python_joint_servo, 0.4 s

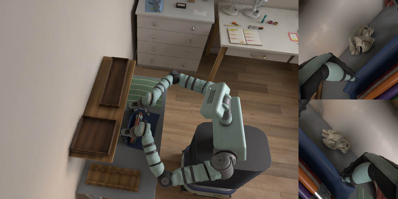R joints 90 48 -52 98 72 -101 95, 681 -106 837, 14 -1 -99, 99 -2 14, 0, tips 12 35 105, 19 41 105, 3 38 105. L joints 86 36 -39 91 68 -109 88, 690 76 838, 11 0 -99, -99 2 -11, 0, tips 13 -35 106, 18 -45 106, 3 -40 106. Torso joints 84. Base. Camera 523 629 2111, 3 -55 -83, -99 -12 4
right.servo_j([1.579, 0.841, -0.916, 1.704, 1.261, -1.771, 1.664])
right.gripper.move(0.000)
right.move_thumb(0.012, 0.035, 0.105)
right.move_index(0.019, 0.041, 0.105)
right.move_middle(0.003, 0.038, 0.105)
left.servo_j([1.494, 0.632, -0.689, 1.592, 1.195, -1.909, 1.537])
left.gripper.move(0.000)
left.move_thumb(0.013, -0.035, 0.106)
left.move_index(0.018, -0.045, 0.106)
left.move_middle(0.003, -0.040, 0.106)
torso.move(0.084)
base.move(0.000, 0.000, 0.000)

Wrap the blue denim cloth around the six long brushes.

right.servo_j([1.538, 0.888, -0.918, 1.879, 1.143, -1.805, 1.781])
right.move_thumb(0.016, 0.064, 0.090)
right.move_index(0.015, 0.022, 0.095)
right.move_middle(0.004, 0.030, 0.100)
left.servo_j([1.433, 0.673, -0.703, 1.782, 1.058, -1.912, 1.625])
left.move_thumb(0.016, -0.068, 0.090)
left.move_index(0.015, -0.023, 0.095)
left.move_middle(0.004, -0.029, 0.100)
